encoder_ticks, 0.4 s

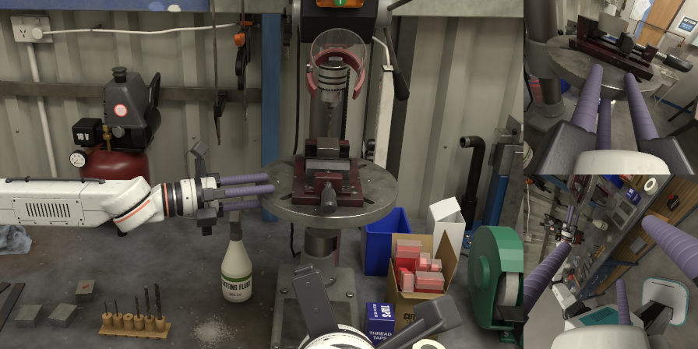R joints 145 85 91 132 97 80 1, 426 -199 1404, 61 60 -52, 64 -76 -13, 116. L joints 115 75 74 124 12 24 105, 691 214 1313, 89 -46 0, -40 -77 50, 39. Torso joints 781. Camera 124 -455 1776, 58 69 -44, 77 -64 0
3693,3011,3080,3546,3157,2957,2064,116,3362,2904,2886,3455,2187,2322,3240,39,781

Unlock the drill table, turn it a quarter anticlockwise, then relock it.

3692,3012,3079,3545,3157,2957,2063,116,3353,2887,2899,3480,2133,2419,3249,27,781
